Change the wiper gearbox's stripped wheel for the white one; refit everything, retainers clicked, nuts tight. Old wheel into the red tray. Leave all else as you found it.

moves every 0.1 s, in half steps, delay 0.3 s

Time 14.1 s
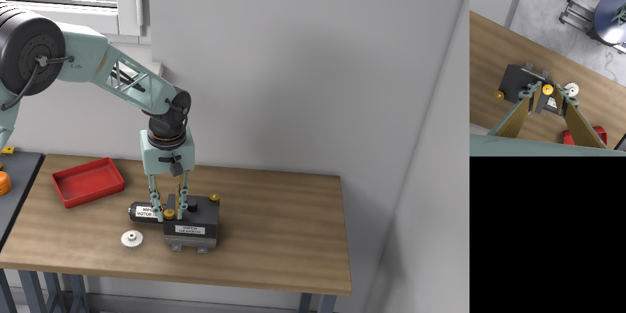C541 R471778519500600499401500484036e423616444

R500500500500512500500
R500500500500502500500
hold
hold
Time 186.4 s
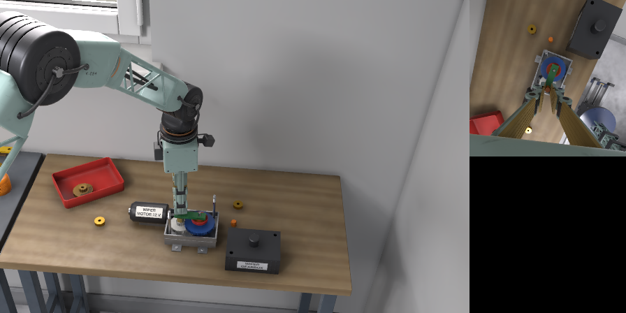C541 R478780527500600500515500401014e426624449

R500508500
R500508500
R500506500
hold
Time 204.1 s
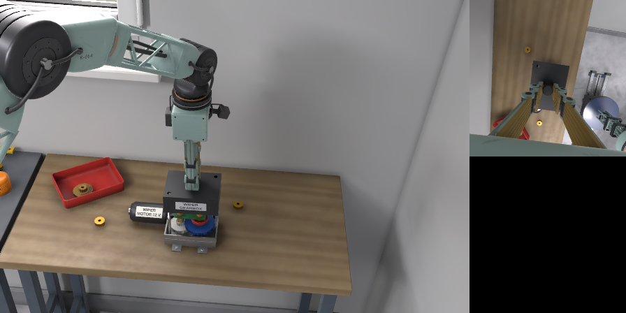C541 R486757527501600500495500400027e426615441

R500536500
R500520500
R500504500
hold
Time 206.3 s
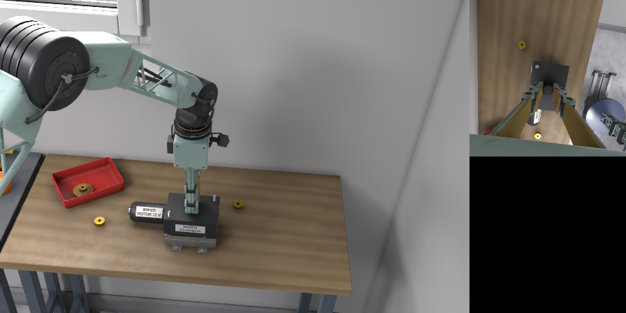C541 R486777527500600500495500400027e430625447

R500498500500500500500
hold
hold
hold
R500500500500500500517
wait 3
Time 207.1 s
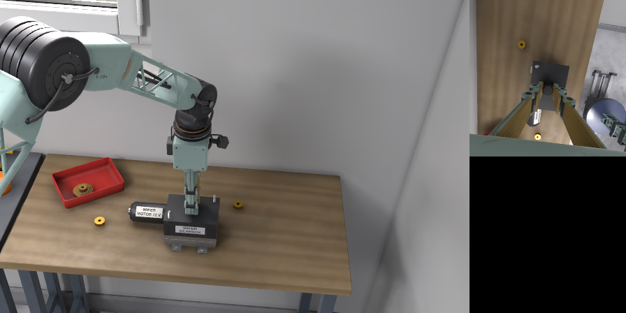C541 R486777526500600500495500400027e430625447

hold
hold
R500480500500498500500
R503460501500492500500
R505452504500474500500
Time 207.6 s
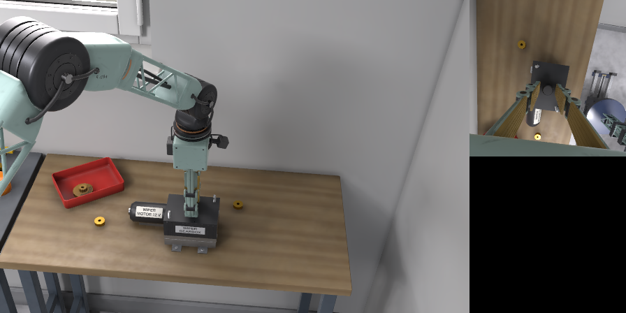C541 R486777526500600500495500400044e430625447

R512462509498454501500
R529482523498440501500
R546500536500432500500
R554520545500430500500
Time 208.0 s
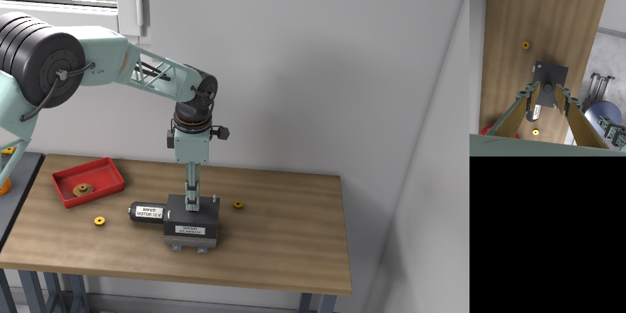C541 R487770527501600500504500400044e429622445

R554526545500430500500
R553530544502428499500
R551534545502428499500
R550538543502430499500
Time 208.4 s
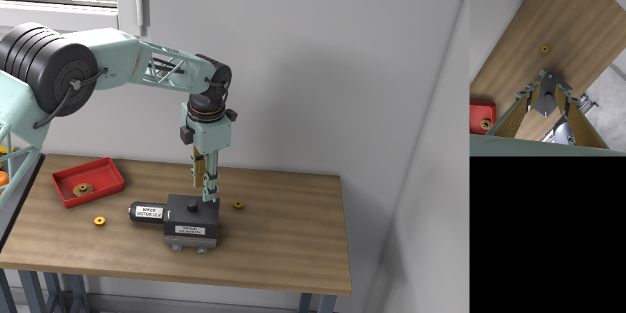C541 R494769532500600500545500411044e434630449

R549542541503430498500
R548544539503430498500
R544546537503430498500
R537558532503430498500
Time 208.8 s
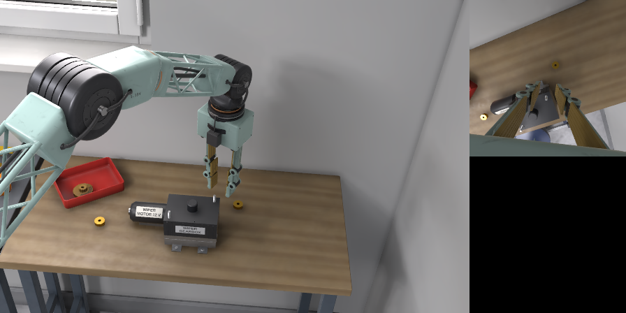C541 R506775543499600499588500453044e442648456

R530562524503436498500
R518554515503452498500
R506542506503470498500
R500522500502486496500
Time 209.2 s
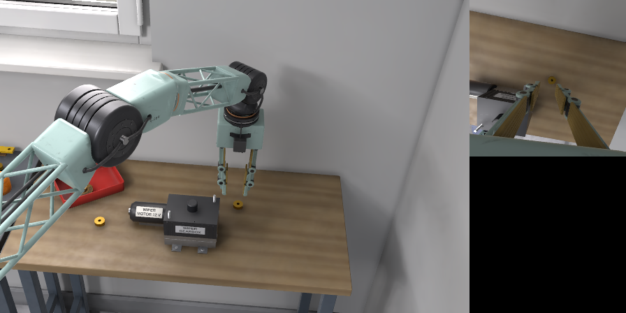C541 R515786551499600499600501505044e448668462

R500508500
hold
R500500500
hold
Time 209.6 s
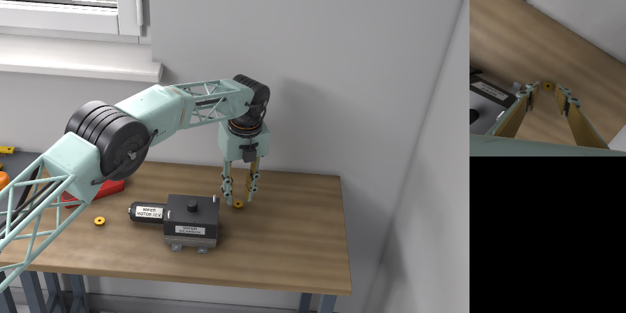C541 R518795553499600499595501531044e450675463

hold
R500514500
R500530500
R500536500
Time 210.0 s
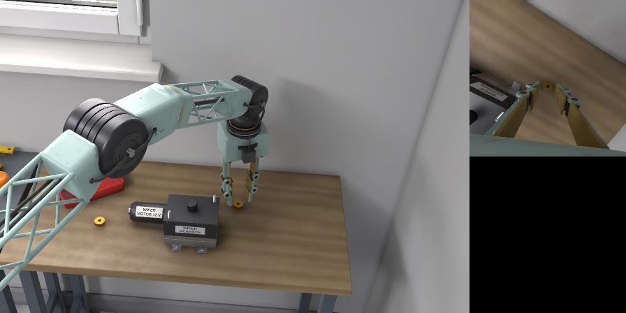C541 R518795553500600500595500531044e449674463

R500526500
R500512500
R500508500
hold
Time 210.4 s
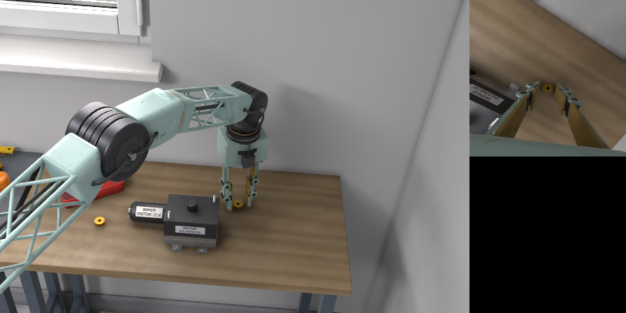C541 R518800553500600500595500531044e450677464

R501500502500500500460
R500500500500500500460
R500500500500500500460
R500500500500500500470
